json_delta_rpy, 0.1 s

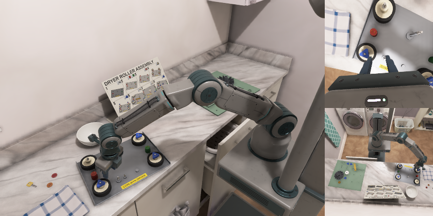R 449 568 89, 22 6 -97, 31 -95 1, 40. Base. Camera -138 802 821, 60 -55 -59, -70 -72 -4

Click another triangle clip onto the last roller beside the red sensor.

{"arm": {"position": {"x": -0.6, "y": -24.1, "z": 0.0}, "rotation": {"roll": -0.1, "pitch": -0.2, "yaw": -0.9}}}
